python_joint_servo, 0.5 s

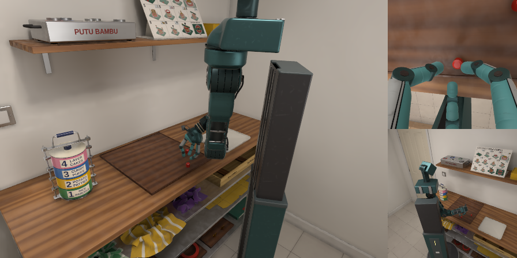R joints 83 12 91 56 -111 90, 244 -321 85, 23 7 -97, -88 -40 -24, 32, tips 0 -25 153, 21 12 153, -21 12 152. Torso joints 805. Base. Camera 51 786 760, 14 -90 -42, -99 -17 4
arm.servo_j([1.443, 0.216, 1.594, 0.985, -1.929, 1.575])
arm.gripper.move(0.032)
arm.move_thumb(0.000, -0.025, 0.153)
arm.move_index(0.021, 0.012, 0.153)
arm.move_middle(-0.021, 0.012, 0.152)
torso.move(0.805)
base.move(0.000, 0.000, 0.000)

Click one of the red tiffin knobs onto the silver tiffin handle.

arm.servo_j([1.443, 0.216, 1.380, 0.931, -1.806, 1.392])
